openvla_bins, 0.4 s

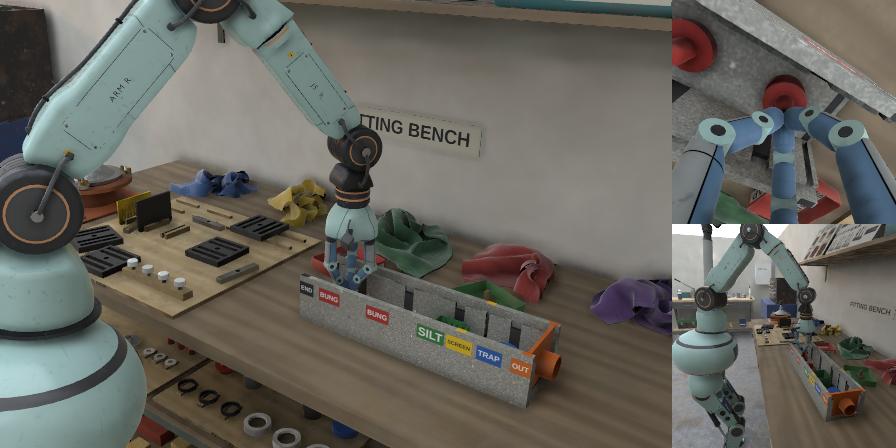R 25 102 1200, -2 93 37, -81 -24 54, 0, tips 0 -9 147, 7 4 147, -7 4 147. Base. Camera 616, 2 -93 -37

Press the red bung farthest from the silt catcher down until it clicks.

127 135 131 128 128 128 0 128 129 127 125 126 127 131 127 126 128 128 128
